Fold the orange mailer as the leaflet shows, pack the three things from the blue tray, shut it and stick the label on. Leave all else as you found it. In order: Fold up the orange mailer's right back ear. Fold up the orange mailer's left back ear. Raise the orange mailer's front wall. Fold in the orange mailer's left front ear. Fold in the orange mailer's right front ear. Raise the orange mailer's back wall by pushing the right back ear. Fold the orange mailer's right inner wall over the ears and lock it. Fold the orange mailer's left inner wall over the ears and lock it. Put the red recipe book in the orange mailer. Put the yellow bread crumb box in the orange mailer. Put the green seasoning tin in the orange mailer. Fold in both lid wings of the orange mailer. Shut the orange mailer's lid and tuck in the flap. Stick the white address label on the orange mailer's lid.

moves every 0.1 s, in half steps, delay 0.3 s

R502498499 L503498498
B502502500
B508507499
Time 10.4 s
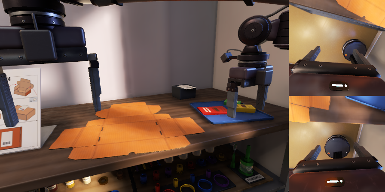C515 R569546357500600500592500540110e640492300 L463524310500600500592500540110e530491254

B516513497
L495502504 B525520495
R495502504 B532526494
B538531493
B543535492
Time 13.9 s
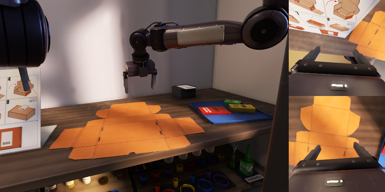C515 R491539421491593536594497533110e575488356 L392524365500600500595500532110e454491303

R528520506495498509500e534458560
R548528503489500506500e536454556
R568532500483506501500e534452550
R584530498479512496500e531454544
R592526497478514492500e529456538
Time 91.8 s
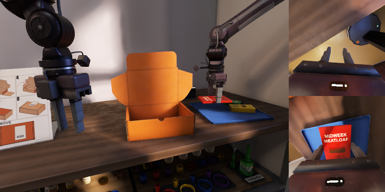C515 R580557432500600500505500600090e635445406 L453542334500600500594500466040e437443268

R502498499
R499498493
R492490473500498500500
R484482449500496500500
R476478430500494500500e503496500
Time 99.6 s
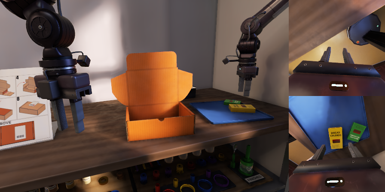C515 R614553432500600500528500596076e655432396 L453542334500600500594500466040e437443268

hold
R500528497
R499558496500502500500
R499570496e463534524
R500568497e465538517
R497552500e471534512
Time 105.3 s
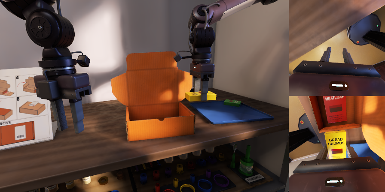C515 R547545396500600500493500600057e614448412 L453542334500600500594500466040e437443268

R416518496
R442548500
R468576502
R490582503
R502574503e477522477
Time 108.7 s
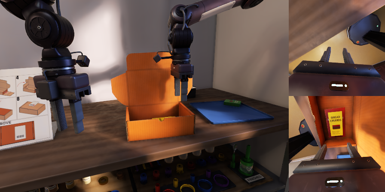C515 R534544397500600500490500599067e600450412 L453542334500600500594500466040e437443268

R592502515500506500500e584474488
R588504526500514500500e577470486
R580506542500520500500
R573508555500524500500
R569510563500526500500
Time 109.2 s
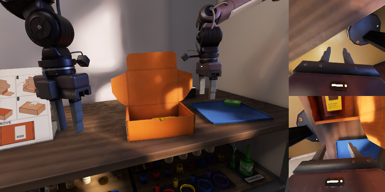C515 R560545400500600500493500600073e625446411 L453542334500600500594500466040e437443268

R566508565500526500500
R564508567500526500500
R565510564500524500500
R565510564500524500500
R565508564502526499500
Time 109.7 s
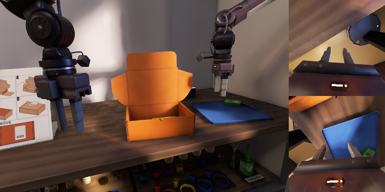C515 R579547417500600500517500599073e641439405 L453542334500600500594500466040e437443268

R566508565502526499500e508490497
R565508564500524500500e503492500
R563508565501524502500e500500500
R562508564500526500500e496504501
R558508556500524500500e487504510
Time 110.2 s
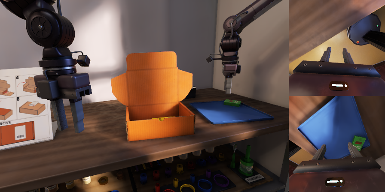C515 R597550436500600500540500591073e647436402 L453542334500600500594500466040e437443268

R548506549502518499500e486506508
R538504539502514499500
R527502525500510500500
R513500510500506500500
hold
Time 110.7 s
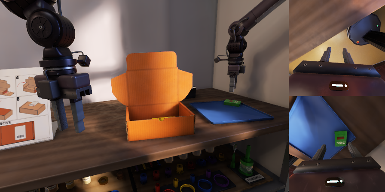C515 R612552452500600500559500581073e646436403 L453542335500600500594500466040e437443268

R500498497
hold
hold
hold
R499498496
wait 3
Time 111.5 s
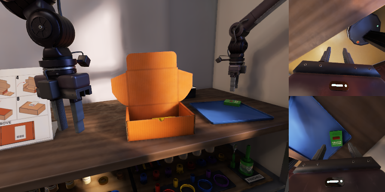C515 R615553455500600500562500579073e644437404 L453542334500600500594500466040e437443268

R499528498
R499558498
R498570497
R500568497
R500556497
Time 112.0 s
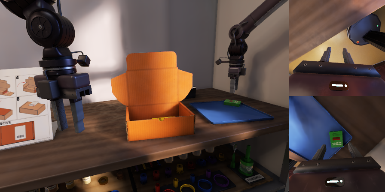C515 R615557454500600499562500579073e643439404 L453542334500600500594500466040e437443268

R499538496
R500518497
hold
R500498497
R500498497502500499497
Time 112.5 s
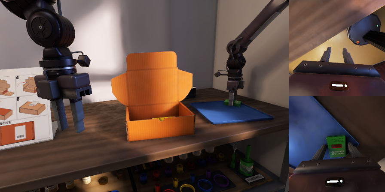C515 R615573454500600499562501579073e634449405 L453542335500600500594500466040e437443268

hold
hold
hold
hold
hold
R500498497500500500497
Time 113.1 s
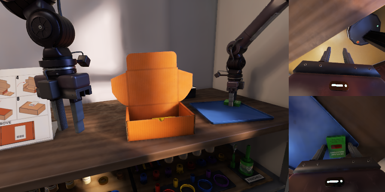C515 R615573454500600500562500579073e634450405 L453542334500600500594500466040e437443268

hold
R500498497500500500497
hold
R500498497501500502497
hold
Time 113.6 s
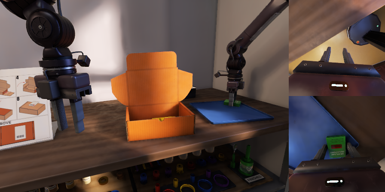C515 R615573454501600500562500579067e634450405 L453542334500600500594500466040e437443268

R500498497500500500497
hold
R500498497500500500497
hold
R502498499500500500497
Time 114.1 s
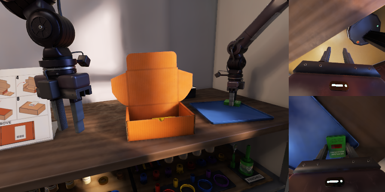C515 R615573454500600500562500579058e634449405 L453542334500600500594500466040e437443268

hold
R499494498
R499472498
R500446497
R503436498
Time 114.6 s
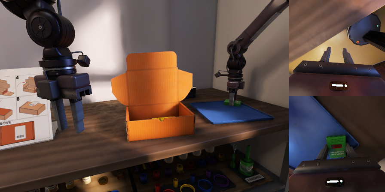C515 R615573454500600500562500579055e634449405 L453542334500600500594500466040e437443268

R502438496
R499448498e517468502
R499462498
R499480498
hold
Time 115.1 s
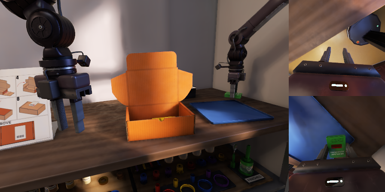C515 R615560454500600500562500579055e642442404 L453542334500600500594500466040e437443268

R500498497
hold
R498496494500498500500
R480494475500492500500
R462490454500486500500
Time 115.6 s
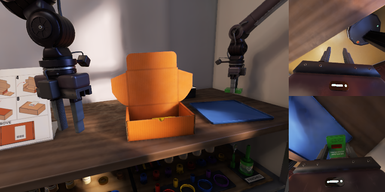C515 R615555454500600500562500579055e644438404 L453542335500600500594500466040e437443268

R448486436500482500500
R441484427500478500500
R438484424500476500500
R437486425500478500500
R437486425500478500500
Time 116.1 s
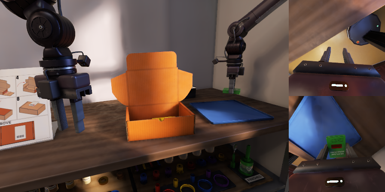C515 R605553443500600500552500585055e646437402 L453542334500600500594500466040e437443268

R438486426500476500500
R438486426500476500500e480506513
R440486425498478501500
R440484425498478501500
R438486426500478500500
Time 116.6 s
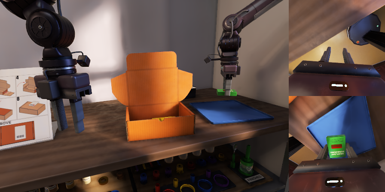C515 R588549423500600501531499595055e647437402 L453542334500600500594500466040e437443268

R435486429500478500500
R430488435500478500500
R422490452500476500500e425526527
R413492469500476500500e411524528
R407496484500478500500e404522523
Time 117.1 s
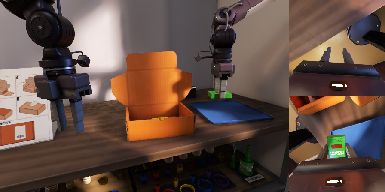C515 R570546403500600500510500599055e638442406 L453542334500600500594500466040e437443268

R404498491498482501500
R407498494498490501500
R407496494500496500500
R407496494
R408502495
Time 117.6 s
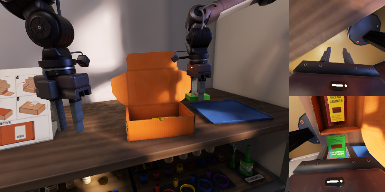C515 R544545396500600500490500600055e615448412 L453542334500600500594500466040e437443268

R419524497
R436548499
R466566501
R491568505e473522478
R505558504e485516484
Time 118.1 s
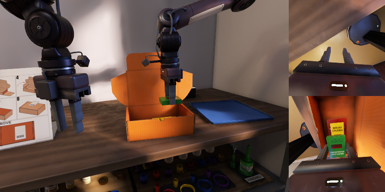C515 R519548395501600500489500599055e589453410 L453542334500600500594500466040e437443268

R505542504
R504524499
R502510499501500502509
R502504499
hold
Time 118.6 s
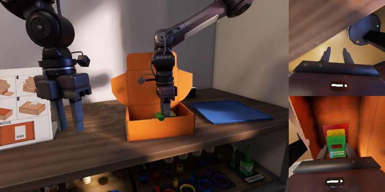C515 R516564396500600500489500599055e581459404 L453542334500600500594500466040e437443268

hold
hold
hold
hold
hold
hold
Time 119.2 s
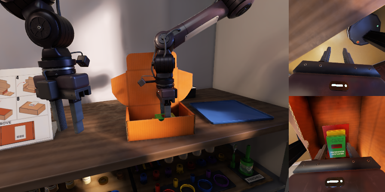C515 R516565396500600500489500599064e581459404 L453542334500600500594500466040e437443268

hold
R506498501
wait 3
R502472499
R502444499
R506426501
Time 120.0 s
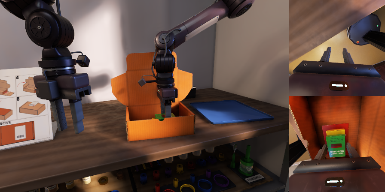C515 R516565396500600500489500599064e582459404 L453542334500600500594500466040e437443268

R510420497
R524422492
R543432484e531460527
R561452478e534446532
R576470474e544452527
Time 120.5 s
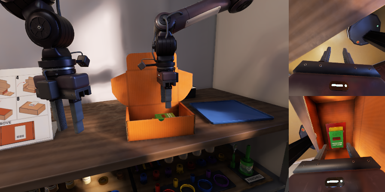C515 R517548396499600500489500599064e586454408 L453542334500600500594500466040e437443268

R584478471
R584480471
R582482469
R581482470
R570484473
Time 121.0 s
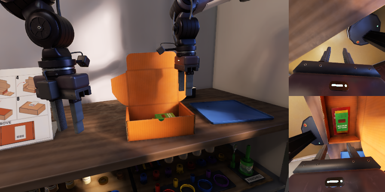C515 R536537389499600501489499599064e599443415 L453542334500600500594500466040e437443268

R558486478
R546488485
R534492489
R519496493
hold
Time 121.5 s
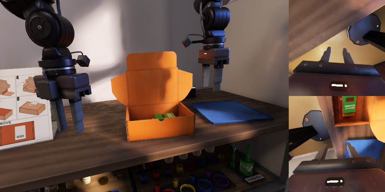C515 R555532382500600500489500599064e616441415 L453542334500600500594500466040e437443268

hold
hold
hold
B500501499
B499506491
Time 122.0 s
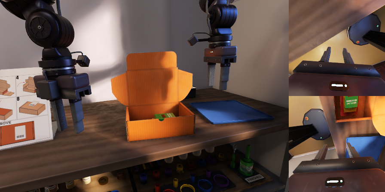C515 R558532381500600500489500599064e621440414 L453542334500600500594500466040e437443268

B498517477
B498529462
B498539449
B497546440
B497550435
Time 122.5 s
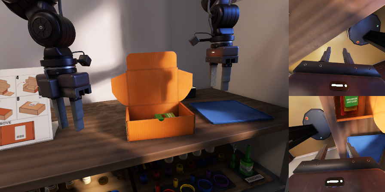C515 R559532379499600500494500600064e621440410 L452542337500600500592500461040e433443270

B498551433
B498548435
B498542443
B498534454
B499524467
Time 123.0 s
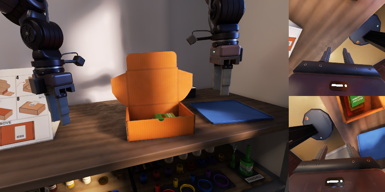C515 R553532364500600500518500598064e623440381 L439542349500600500580500440040e408443288

B499513482
hold
hold
hold
hold
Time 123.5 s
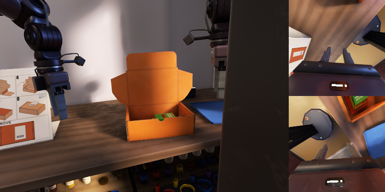C515 R550532357500600500531500595064e621440361 L435543358500600500572500430040e393443304

hold
hold
hold
hold
hold
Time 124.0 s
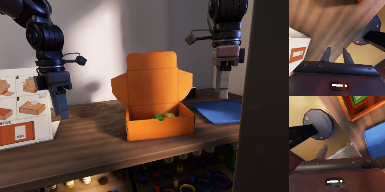C515 R551532357500600500531500595064e621440362 L436542358500600500572500430040e394443304

R508496524500496503471 L514488525504510495495
R515494552500490503500 L524480550506520488500
R519494571501486504500 L529474566507524482500
R520492581499484506500 L533472576508528481500
R521490583499484506500 L534470577508530481500
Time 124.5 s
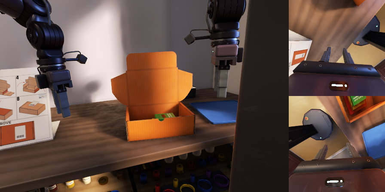C515 R551531361499600500529500596064e621440361 L437541361503600502568499427040e394443304

R521490583502486506500 L533470576510530480500
R521492583502486506500 L533470576510528480500
R521490583499484506500e493480513 L533470576508528481500
R520490581499484506500 L533472576508528481500
R519490584501484504500 L530474575508528481500
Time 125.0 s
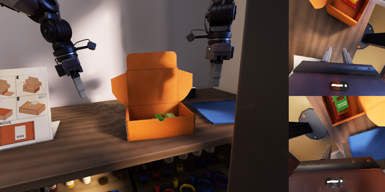C515 R556529384494600499515501599035e625435359 L445534383523597505545494411035e397447314

R518492582501484504500 L525480572509526483500e536496566
R514492580502484506500 L520488565508524484500e536484566
R502494572501486504500 L512494551506518488500e532480558
R492496559501490504500 L507496535505512491500e525482546
R489496544501492504500 L501498517
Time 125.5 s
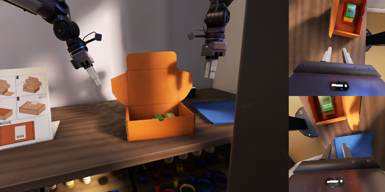C515 R561527408489599497499502600035e621431364 L453527404542591504519496402035e405449330

R490496530501494502500
R493498513 L501498494501500502500
hold
R502500496500500500500
hold
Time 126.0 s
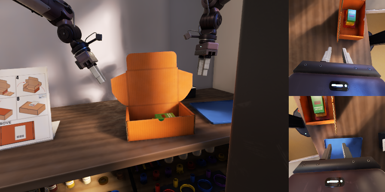C515 R559527422486599496490502599035e613431370 L454527412547588503511498401035e410446338

R499500498 L504498499
R481502495 L518502501
R463506491 L533506500
R454506490 L542508498
R455506491 L540506499
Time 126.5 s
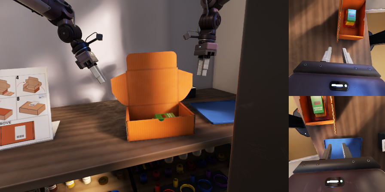C515 R559527422486599496490502599035e611431370 L455527412546589503511498401035e410446338

R464506493 L533504500
R474504492 L524504499
R486500495 L513502497
hold
hold
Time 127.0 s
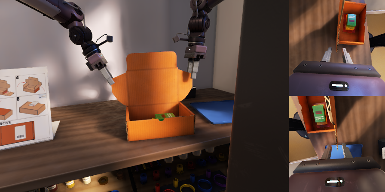C515 R547529421486599496490502599035e605433373 L465529413546588503510498401035e413448341

R503498498500500500465 L500498497500502500465
hold
R500500497
hold
hold
hold
